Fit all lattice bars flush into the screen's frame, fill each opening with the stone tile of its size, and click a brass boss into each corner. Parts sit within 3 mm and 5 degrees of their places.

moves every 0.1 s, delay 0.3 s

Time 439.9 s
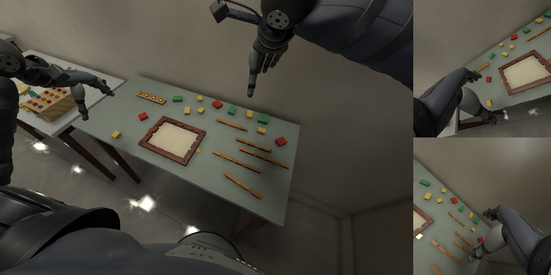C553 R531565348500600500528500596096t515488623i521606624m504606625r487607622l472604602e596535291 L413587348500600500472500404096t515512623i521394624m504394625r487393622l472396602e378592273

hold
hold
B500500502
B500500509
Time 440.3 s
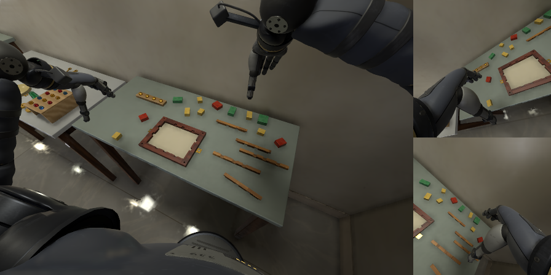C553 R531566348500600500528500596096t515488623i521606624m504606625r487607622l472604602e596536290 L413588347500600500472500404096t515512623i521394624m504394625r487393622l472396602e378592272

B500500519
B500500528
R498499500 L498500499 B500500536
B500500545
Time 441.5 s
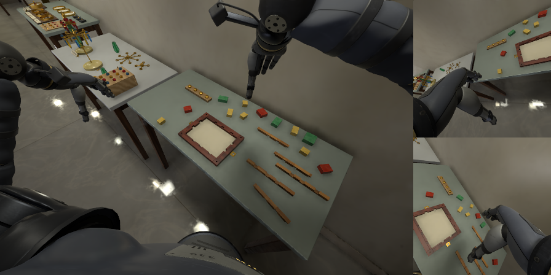C553 R531566348500600500528500596096t515488623i521606624m504606625r487607622l472604602e596535290 L412588347500600500472500404096t515512623i521394624m504394625r487393622l472396602e378593272

B500500582
B500500581
B500500580
B500500577
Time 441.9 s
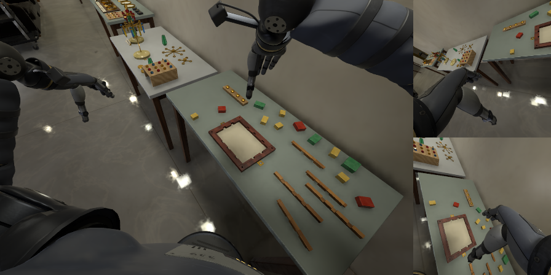C553 R530566348500600500528500596096t515488623i521606624m504606625r487607622l472604602e596535291 L412588347500600500472500404096t515512623i521394624m504394625r487393622l472396602e378593272

B500500573
B500500568
B500500563
B500500557
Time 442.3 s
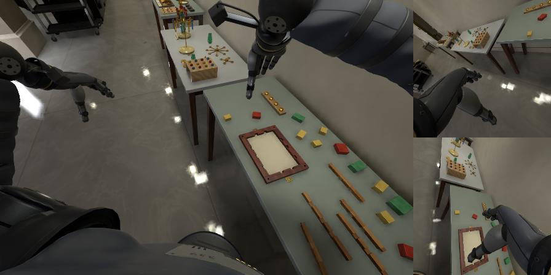C553 R531566348500600500528500596096t515488623i521606624m504606625r487607622l472604602e598535288 L412588347500600500472500404096t515512623i521394624m504394625r487393622l472396602e379593275

L501500500 B500500549
B500500541
R502500500 B500500533
L502499501 B500500525
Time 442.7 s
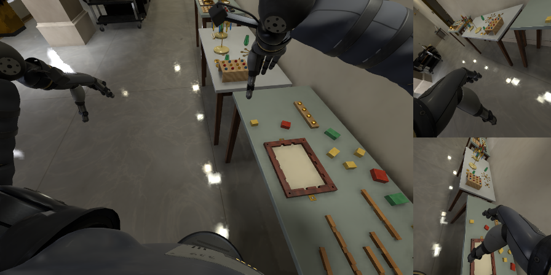C553 R531566348500600500528500596096t515488623i521606624m504606625r487607622l472604602e596535291 L412588347500600500472500404096t515512623i521394624m504394625r487393622l472396602e378593272

B500500516
R502500499
B505500501
B514500499
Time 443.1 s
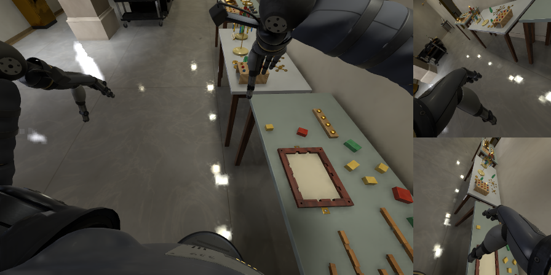C553 R531566348500600500528500596096t515488623i521606624m504606625r487607622l472604602e596535291 L413588347500600500472500404096t515512623i521394624m504394625r487393622l472396602e378592273

B525500499
R501502505 B535500499
L502502505 B544500500
B551500500
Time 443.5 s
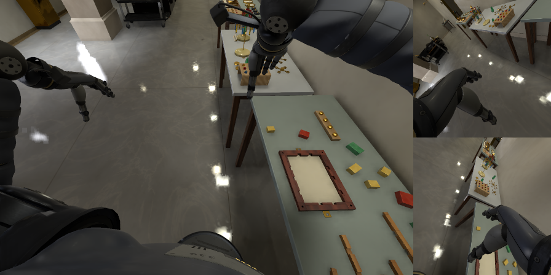C552 R531565348500600501528499596096t515488623i521606624m504606625r487607622l472604602e596536292 L413587348500600501472501404096t515512623i521394624m504394625r487393622l472396602e378593274

B558500500
B563500500
B566500500
B567500500
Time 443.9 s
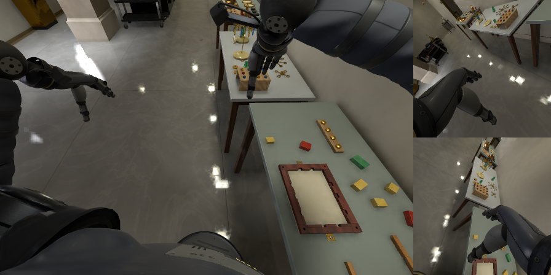C553 R531566348500600500528500596096t515488623i521606624m504606625r487607622l472604602e596536291 L413587348500600500472500404096t515512623i521394624m504394625r487393622l472396602e378592273

B567500500
B565500500
B561500500
B556500500
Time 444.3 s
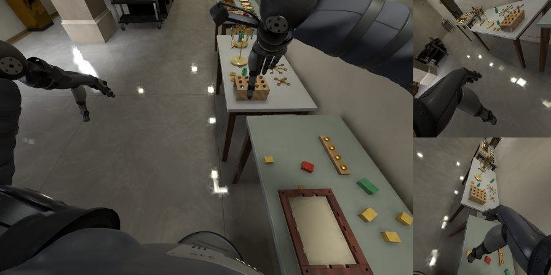C553 R531566348500600500528500596096t515488623i521606624m504606625r487607622l472604602e596535290 L413588347500600500472500404096t515512623i521394624m504394625r487393622l472396602e378592272

B549500500
B540500499
B530500499
B521500500
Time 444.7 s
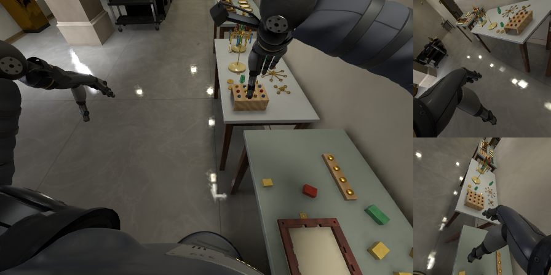C553 R531566348500600500528500596096t515488623i521606624m504606625r487607622l472604602e596535290 L413588347500600500472500404096t515512623i521394624m504394625r487393622l472396602e377592272

B510500500
B502500498
L499499497 B499500491
B500500483
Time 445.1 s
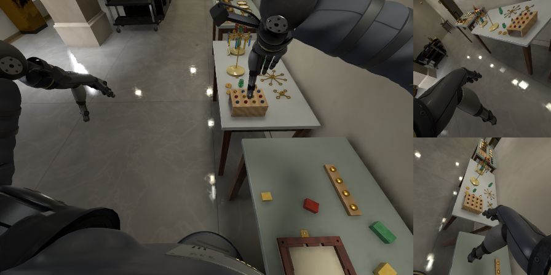C553 R531566348500600500528500596096t515488623i521606624m504606625r487607622l472604602e596535290 L413588347500600500472500404096t515512623i521394624m504394625r487393622l472396602e377592272

B500500474
R503501502 B500500466
L502500502 B500500458
L502499500 B500500451
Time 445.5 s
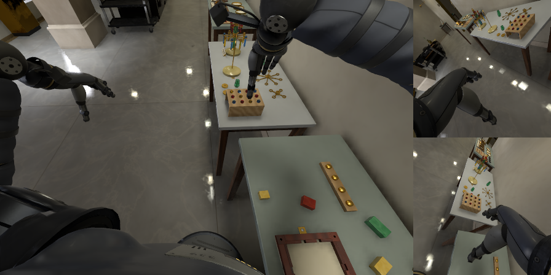C553 R531565348500600500528500596096t515488623i521606624m504606625r487607622l472604602e596536292 L413587348500600500472500404096t515512623i521394624m504394625r487393622l472396602e378592272

R501499498 B500500445
B500500440
L501500500 B500500434
B500500429
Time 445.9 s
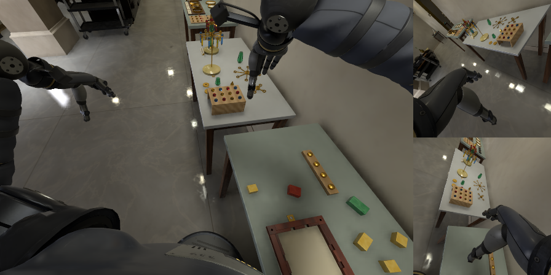C553 R531566348500600500528500596096t515488623i521606624m504606625r487607622l472604602e597535290 L413587348500600500472500404096t515512623i521394624m504394625r487393622l472396602e378592273

R501500500 B500500425
B500500422
B500500420
B500500418
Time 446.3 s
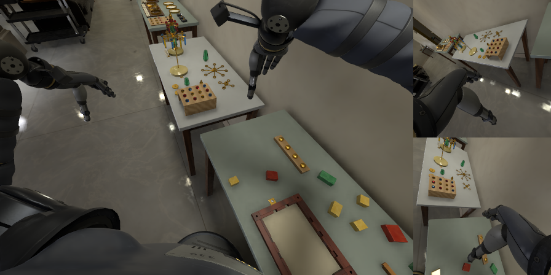C553 R531566348500600500528500596096t515488623i521606624m504606625r487607622l472604602e597535290 L413588348500600500472500404096t515512623i521394624m504394625r487393622l472396602e378592273

B500500417
B500500416
L501499500 B500500418
B500500420
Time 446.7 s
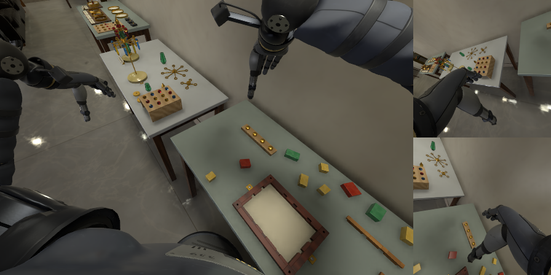C553 R531566348500600500528500596096t515488623i521606624m504606625r487607622l472604602e594535293 L413588348500600500472500404096t515512623i521394624m504394625r487393622l472396602e376592269

B500500422
R500500499 B500500425
B500500429
L499500499 B500500435
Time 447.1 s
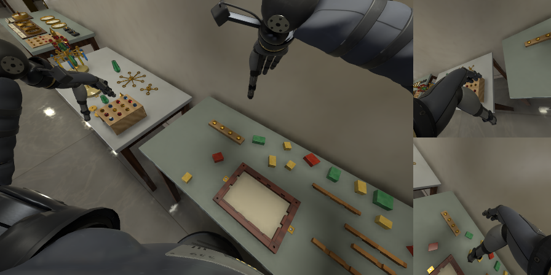C553 R531566348500600500528500596096t515488623i521606624m504606625r487607622l472604602e596535290 L413587348500600500472500404096t515512623i521394624m504394625r487393622l472396602e377592273

B500500440
B500500446
B500500453
R499500500 B500500460
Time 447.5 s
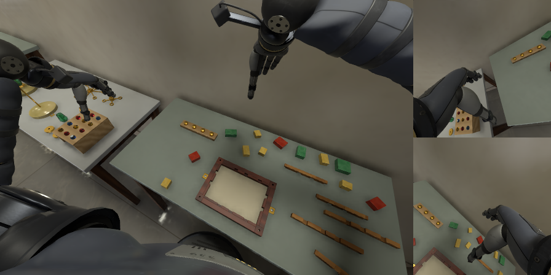C553 R532566348500600500528500596096t515488623i521606624m504606625r487607622l472604602e596536290 L413587348500600500472500404096t515512623i521394624m504394625r487393622l472396602e377592273

L499500499 B500500467
B500500475
R499499500 B500500484
R498499500 L499500499 B500500492
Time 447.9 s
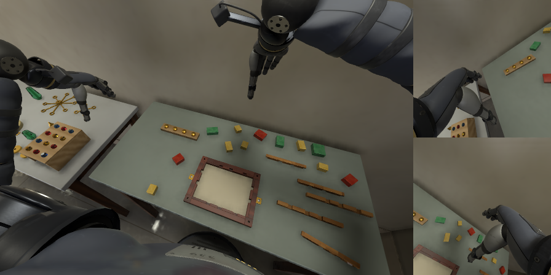C553 R531566348500600500528500596096t515488623i521606624m504606625r487607622l472604602e596536290 L413587348500600500472500404096t515512623i521394624m504394625r487393622l472396602e377592273

hold
hold
hold
hold
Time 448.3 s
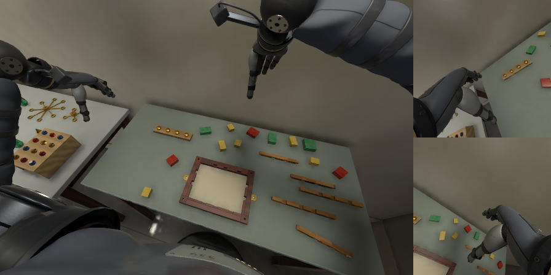C553 R531566348500600500528500596096t515488623i521606624m504606625r487607622l472604602e596535290 L413587347500600500472500404096t515512623i521394624m504394625r487393622l472396602e378592273

hold
hold
Ri501500500r500489501l500498501
Ri502500500m501500500r500458494l502476507
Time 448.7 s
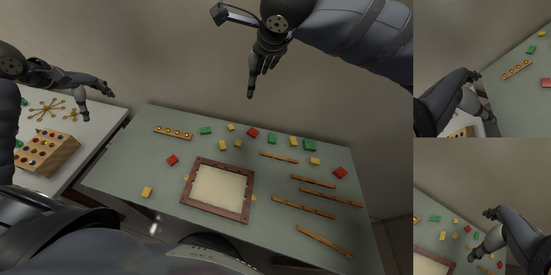C553 R531566348500600500528500596096t515488623i521606624m504606625r487607622l472604602e596535290 L413587347500600500472500404096t515512623i521394624m504394625r487393622l472396602e378592273

Ri502500500m502500500r502437467l506446496
Rm502500500r503449447l507439468
Rr502476456l505461455
Rr501496479l501489465
Rl500501484
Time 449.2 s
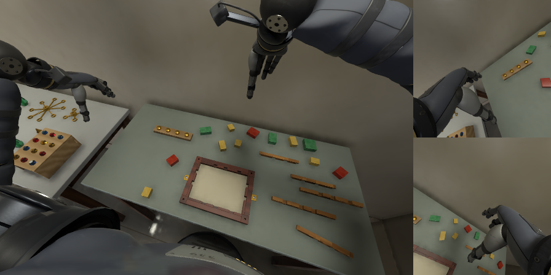C553 R531566348500600500528500596096t515488623i523605624m505606625r488550603l476563606e596535290 L413588347500600500472500404096t515512623i521394624m504394625r487393622l472396602e378592273

Rt500501500i501498501m500499500r500501495
R505504497t500509501i501488501m500491500r500501496l501500497
R512511493t500511501i500486501m500488500
R521519487t500515501i500488500m500488500
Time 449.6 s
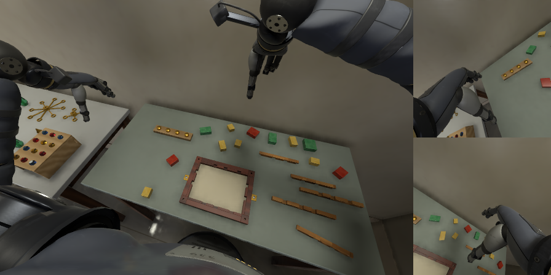C553 R531566348500600500528500596096t515488623i523606624m506606625r490539570l478539563e596535290 L413587347500600500472500404096t515512623i521394624m504394625r487393622l472396602e378592273

R530525483t500512500i500490499m500488500l500500499
R536531479t500513500i500489500m500488500
R541536476t500514500i500488500m500488500
R543539475t500513500i500487500m500488500
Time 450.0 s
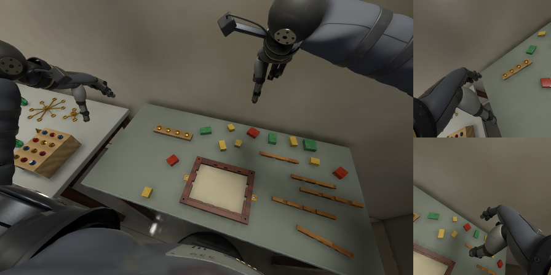C553 R538572344500600500528500596075t515502624i524590625m506593625r490540566l479539560e605540285 L413588347500600500472500404096t515512623i521394624m504394625r487393622l472396602e378592272

R543539474t500510500i500490500m500488500
R543539474t500503500i500495500m500495500
R544539474t500502500i500497500m500495500
R544539474t500503500i500499500
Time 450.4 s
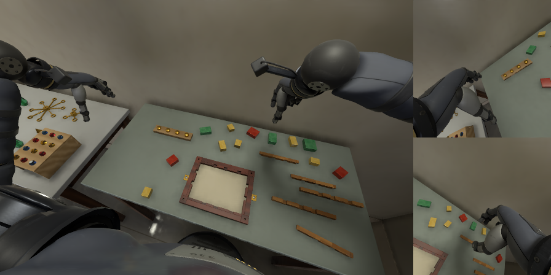C553 R555587334500600500528500596044t515517624i524575625m506578625r490540566l479539560e622550269 L413587347500600500472500404096t515512623i521394624m504394625r487393622l472396602e378592273

R543539475t500509498i499495499m500494498r500500499l500500499
R543539475t500502500i500499500m500499500r500501500l501500500
R543539474t501509498i500495499m500495499r500500499l500500499
R543539474500501500500t500497501i500502501m500502501r500500501l500500501
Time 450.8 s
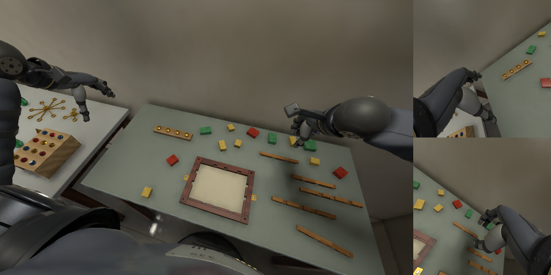C553 R574604323500600500528500596035t515522624i524571625m506571625r490540566l479539560e633558246 L413587347500600500472500404096t515512623i521394624m504394625r487393622l472396602e378592273

R544539474
R543539475
R542540476
R537538479
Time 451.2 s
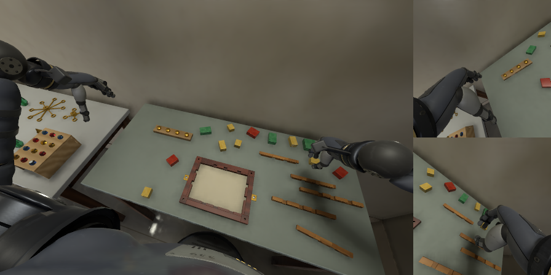C553 R593622312500600500528500596028t515526624i523569625m506569625r490540566l479539559e637560223 L413587347500600500472500404096t515512623i521394624m504394625r487393622l472396602e378592273

R531537482
R522534487
R513530492
R506520496
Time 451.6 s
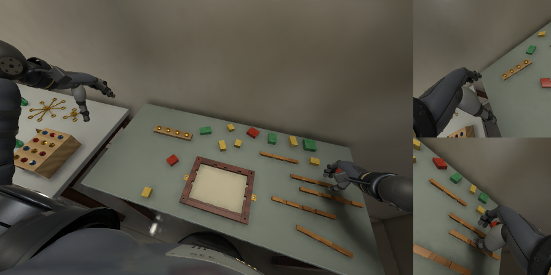C553 R610638302500600500528500596033t515523624i523570626m506571625r490540566l479539560e637559211 L413587347500600500472500404096t515512623i521394624m504394625r487393622l472396602e378592273

R502509499
hold
hold
R500500500
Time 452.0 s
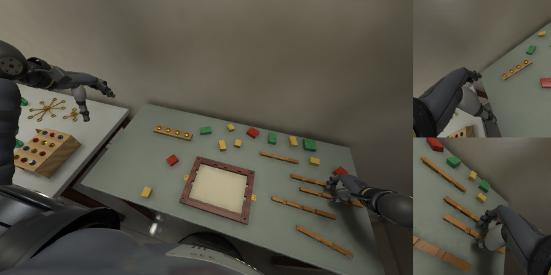C553 R615649299500600500528500596033t515523624i523570626m506571625r490540566l479539560e636561211 L413587347500600500472500404096t515512623i521394624m504394625r487393622l472396602e378592272

R499506500
R499513499
R499514499
R500511499
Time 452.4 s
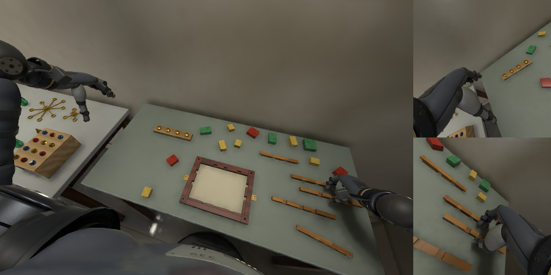C553 R615651299500600500528500596033t515523624i523570626m506571625r490540566l479539560e637561212 L413587347500600500472500404096t515512623i521394624m504394625r487393622l472396602e378592273

R500508499
R500506500
hold
R500504499
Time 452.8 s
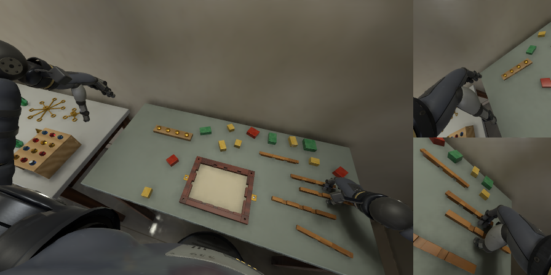C553 R615655298500600500528500596033t515523624i523570626m506571625r490540566l479539560e637563213 L413587347500600500472500404096t515512623i521394624m504394625r487393622l472396602e378592273

Rm501501501
R500504499
hold
R499501499
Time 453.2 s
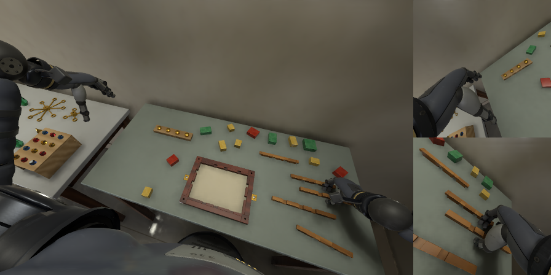C553 R615656299501600501529499596033t515523625i523570626m506570625r490540566l479539560e637563213 L413588347500600500472500404096t515512623i521394624m504394625r487393622l472396602e378592273

R499498499
hold
hold
hold
hold
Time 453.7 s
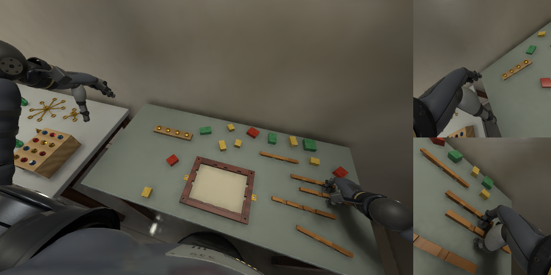C553 R615655298500600500528500596033t515523625i523570626m507571626r490540566l479539560e636563213 L413587347500600500472500404096t515512623i521394624m504394625r487393622l472396602e378592272

R500499500
Rt500506500i500493500m500494500
hold
Ri500493500m500494500
Rt500505500i500493500m500494500
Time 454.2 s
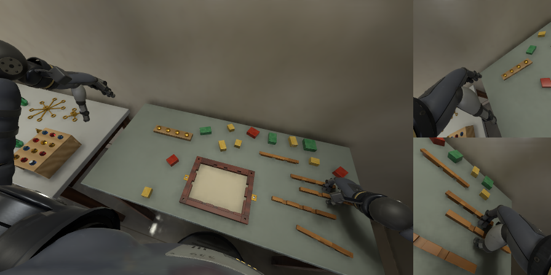C553 R615655298500600500528500596033t515523625i523570626m507571626r490540566l479539560e637563213 L413587347500600500472500404096t515512623i521394624m504394625r487393622l472396602e378592273

Rt500504500i500493500m500494500
Rt500504500i500493499m500494499
Rt500505500i500493499m500494499
Rt500500499i500498500m500494500
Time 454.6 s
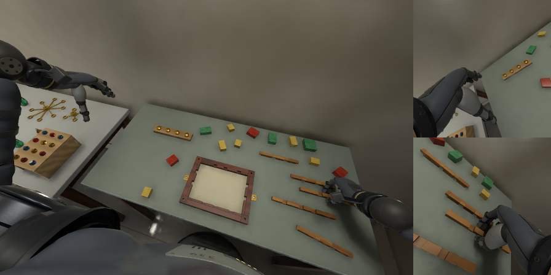C553 R615655298500600500528500596017t515530625i523561626m507563626r490540566l479539560e637563213 L413587347500600500472500404096t515512623i521394624m504394625r487393622l472396602e378592273

Rt500500499i500499499m500497500
Rt501510497i499495498m499497498r500500499l500500499
Rt502520495i498492497m499495497r500500497l501500497
Rt502525492i498489496m499492495
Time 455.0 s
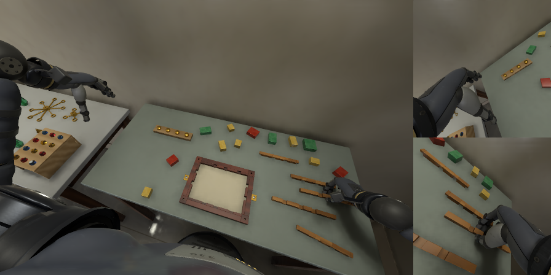C553 R615655298500600500528500596012t515530625i524557626m507557626r490540566l479539560e637563213 L413587347500600500472500404096t515512623i521394624m504394625r487393622l472396602e378592273

Rm499491495r500500497l501501497
Ri498487495m499490495r500500497l501500497
Rr500500497
Rr500500497l500500498
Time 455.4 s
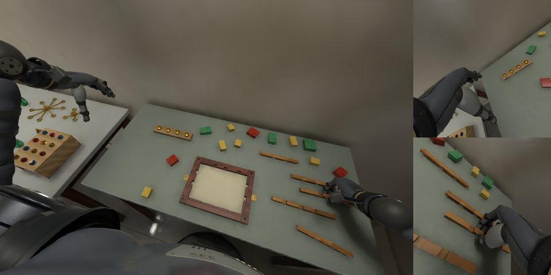C553 R615655298500600500528500596009t515533624i524556626m506557625r490540564l479539557e637563213 L413587347500600500472500404096t515512623i521394624m504394625r487393622l472396602e378592273

hold
Rr500500497l500500498
hold
Rt503522492r500501498l500501498
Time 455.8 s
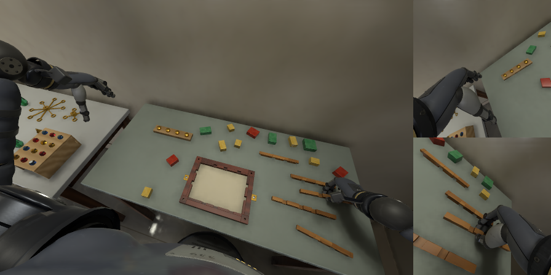C553 R615655298500600500528500596009t515533624i525556626m506557625r490540560l479539554e637563213 L413587347500600500472500404096t515512623i521394624m504394625r487393622l472396602e378592273

hold
hold
Rr499501499l501499503
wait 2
Rl501499502
hold
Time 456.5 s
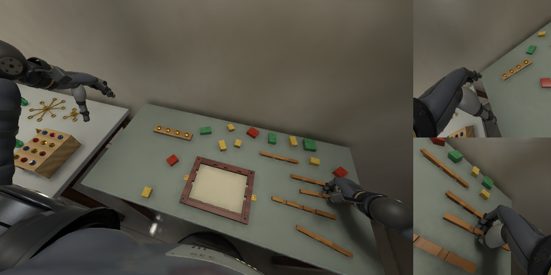C553 R615655298500600500528500596009t515533624i525556626m506557625r490541557l479540553e637563213 L413587347500600500472500404096t515512623i521394624m504394625r487393622l472396602e378592273

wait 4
R500493500
R500485500
R496476502
R489472506
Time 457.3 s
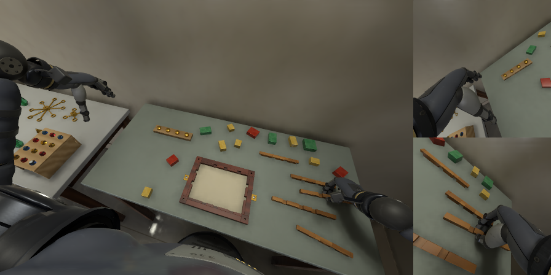C553 R615655298500600500528500596009t515533624i525556626m506557625r490541557l479539555e637562212 L413587347500600500472500404096t515512623i521394624m504394625r487393622l472396602e378592273

R476477516e502499514
R461485526
R452492531
R449497530
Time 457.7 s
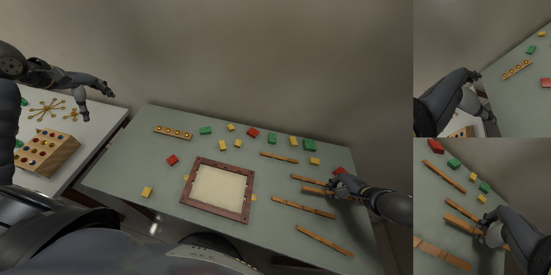C553 R613646299500600500528500596009t515533624i525556626m506557625r490541557l479539555e637560211 L413587347500600500472500404096t515512623i521394624m504394625r487393622l472396602e378592273

R447499527
R445499523
R444499519e482519553
R443500515e477519552
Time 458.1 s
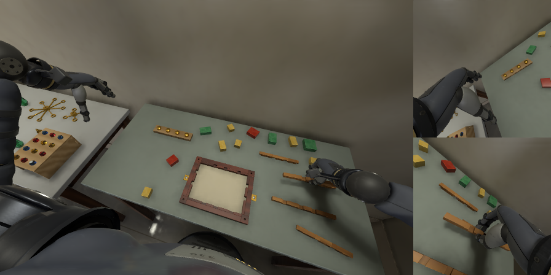C553 R594642311500600500529500596009t515533624i525556626m506557625r490541557l479539555e636566228 L413588347500600500472500404096t515512623i521394624m504394625r487393622l472396602e378592272

R442500509e472520549
R441500503e469520545
R441500496
R442500491
